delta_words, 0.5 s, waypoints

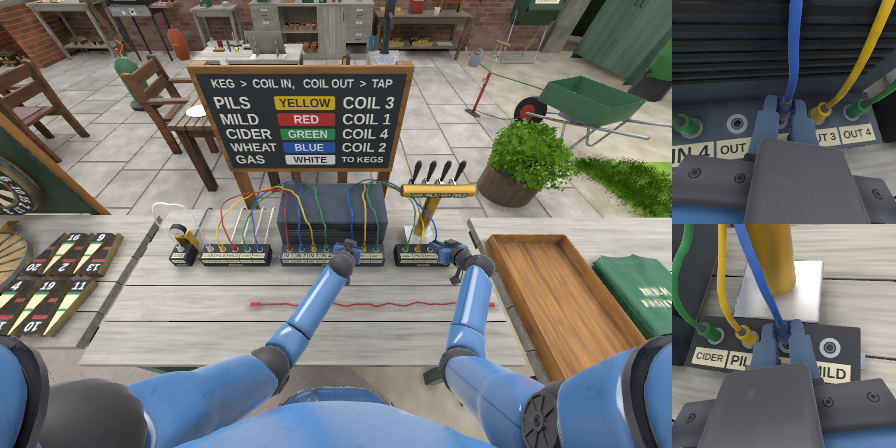R 384 770 529, -21 60 77, 97 0 26, 15. L 59 769 529, 20 60 77, 97 0 -26, 15. Base. Head 0 50. Camera 877, 0 77 64, 100 0 0

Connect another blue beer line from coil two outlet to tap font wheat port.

R down 20 near 1 tipaway 0 close 15 L down 21 away 1 close 15 B500500500 E500500
